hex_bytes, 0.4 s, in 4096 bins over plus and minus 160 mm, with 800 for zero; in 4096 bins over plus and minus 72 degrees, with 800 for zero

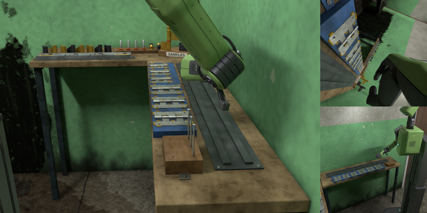R 122 253 883, 44 25 86, -90 6 44, 8, tips 17 31 106, 18 64 108, 7 43 74, -10 40 66. Base. Camera 406, 0 37 93, 100 0 0

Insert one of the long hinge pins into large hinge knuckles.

800800800800800800EB28008008008008008008008008008008008002CF861704
